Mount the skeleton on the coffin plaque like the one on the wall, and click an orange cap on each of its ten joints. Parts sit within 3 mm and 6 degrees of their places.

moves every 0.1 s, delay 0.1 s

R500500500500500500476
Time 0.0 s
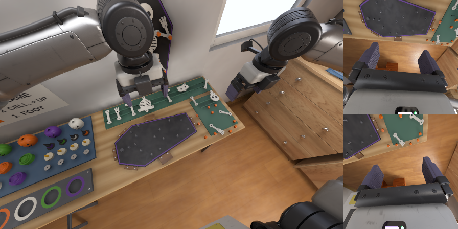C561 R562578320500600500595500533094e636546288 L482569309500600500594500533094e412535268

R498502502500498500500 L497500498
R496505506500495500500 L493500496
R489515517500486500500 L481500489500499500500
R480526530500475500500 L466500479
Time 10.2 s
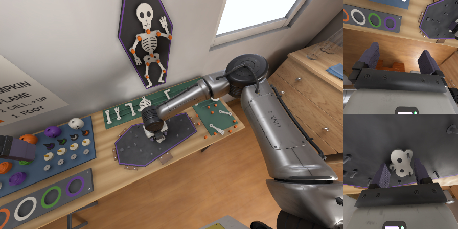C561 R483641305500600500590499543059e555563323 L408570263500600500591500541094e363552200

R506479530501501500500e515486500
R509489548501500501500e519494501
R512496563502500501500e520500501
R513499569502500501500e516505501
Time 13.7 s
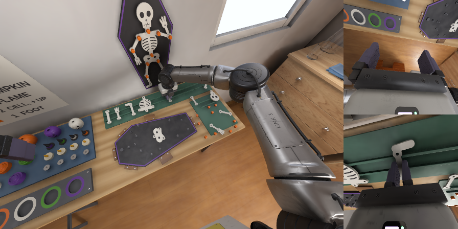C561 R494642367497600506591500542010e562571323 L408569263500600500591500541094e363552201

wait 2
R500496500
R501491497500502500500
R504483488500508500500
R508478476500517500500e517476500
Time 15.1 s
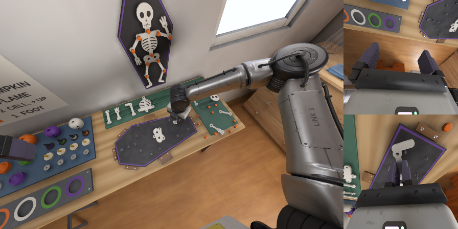C561 R510633322504600506581501441010e582555321 L408570263500600500591500541094e363552200

R512502465499524500500
R508503476500517500500
R504506487500510500500e500501501
R502507494e498501501
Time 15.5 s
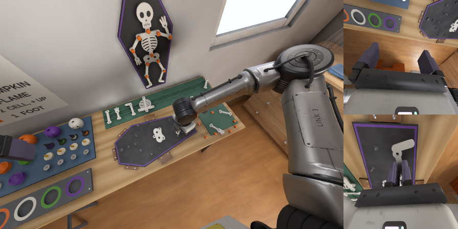C561 R514634309506600504558500419010e586555320 L408570263500600500591500541094e363552200

R500506498499501500500
R500504499
R500501500500500500500
hold
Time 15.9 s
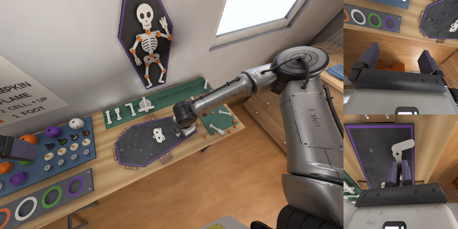C561 R515637308506600503557500418010e585556321 L408570263500600500591500541094e363552200

R500500501
hold
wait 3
R500502500500500499500
R501504500499500499500
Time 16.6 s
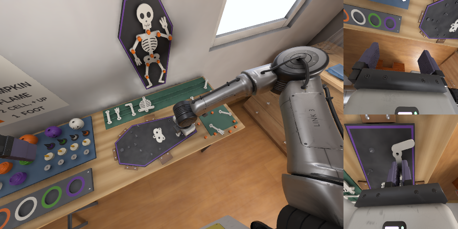C561 R515637309506600504557500418010e585556321 L408570263500600500591500541094e363552200

R501506500499500499500
R501508501
R500509500
R500510500
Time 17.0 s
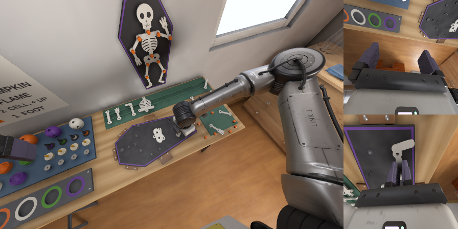C561 R515639309507600503557498418010e584558321 L408570263500600500591500541094e363552200

R500510500
R500508500
R500506500
R500505500
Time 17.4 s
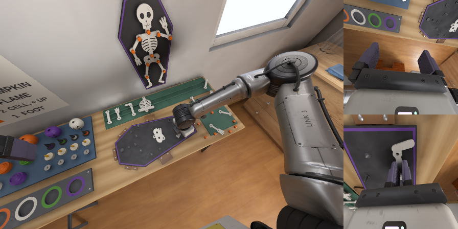C561 R515643309507600503557498418010e583560321 L408570263500600500591500541094e363552200

hold
hold
R500501500500500499510
R500501500500500499507
hold
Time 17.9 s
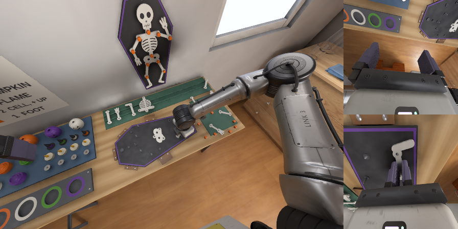C561 R515644309507600503557498418010e583561322 L408570263500600500591500541094e363552200

R500501500500500500500
hold
hold
R500500500
hold
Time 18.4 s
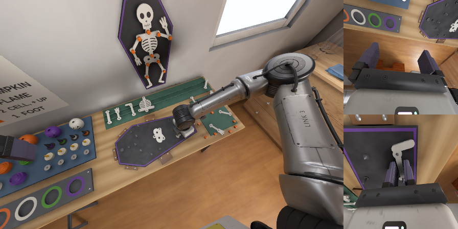C561 R515644309507600502557498418017e583561322 L408570263500600500591500541094e363552200

hold
R500496500
R500491501
R501482503
R504477507500499500527e508483496
R510479520500495500500
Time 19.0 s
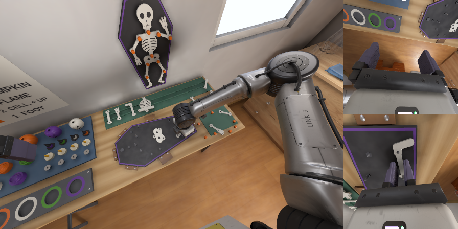C561 R515640309507600502557498418017e584559321 L408570263500600500591500541094e363552200

R518486535500492500500
R525494549500489500500
R529498557500487500500
R531500561500485500500
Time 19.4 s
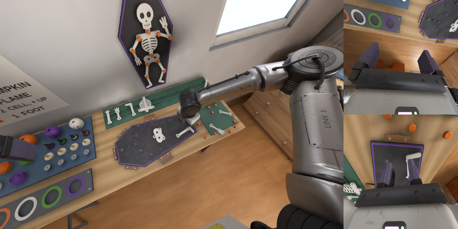C561 R521634322507600503565498424038e593555318 L408570263500600500591500541094e363552200

R531500562501485500500e517504494
R531500562501485500500e511503496
R531500562501485501500e507506498
R531501562500485501500e503509500
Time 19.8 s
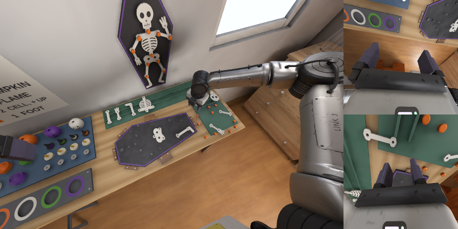C561 R534633347505600505579498439044e601557316 L408570263500600500591500541094e363552200

R531501562500486500500e496511503
R529500560501486500500e491511505
R528500558501486500500e485511507
R525500552501487500500
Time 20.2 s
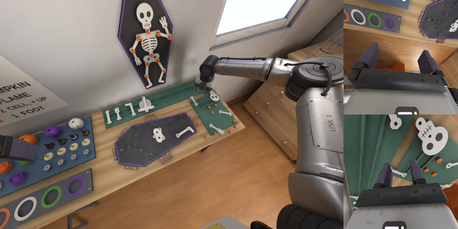C561 R547634373503600505590499456044e600561317 L408570263500600500591500541094e363552200

R521501544501489500500
R515501533501492500500
R510502523501495500500
R505503513500497500500
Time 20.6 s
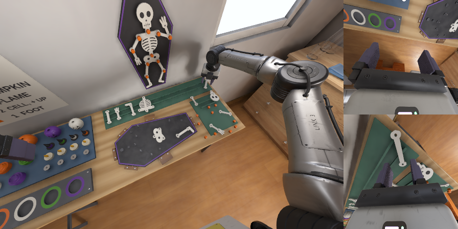C561 R556633391502600506596500471044e593566319 L408570263500600500591500541094e363552200

R502504506
R500504502
R500503500
hold
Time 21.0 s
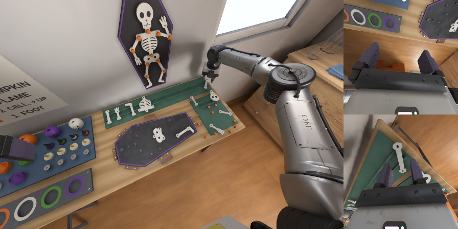C561 R558635395502600506596500473044e590568320 L408570263500600500591500541094e363552200

hold
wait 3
R499504500500500500477
R499509500
R499512500
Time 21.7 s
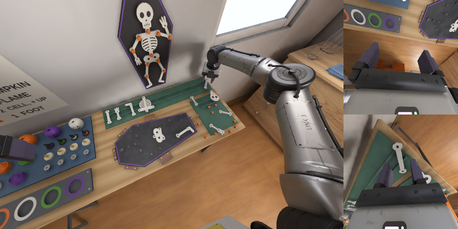C561 R557636395502600506596500473044e590569320 L408570263500600500591500541094e363552200

R499512500
R500511500
R500509500
R500507500
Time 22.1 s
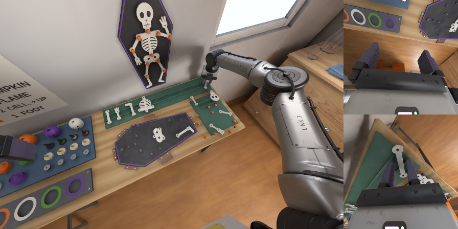C561 R557640395502600506596500473024e589571321 L408570263500600500591500541094e363552200

R500505500
hold
hold
R500500500501500500479
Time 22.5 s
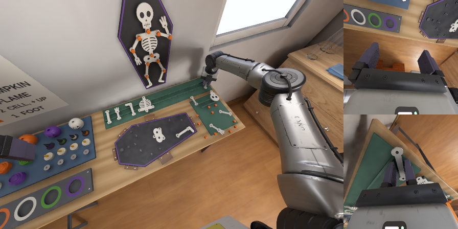C561 R557642395502600506596500473021e589573321 L408570263500600500591500541094e363552200

hold
R500500500500500500500
hold
hold
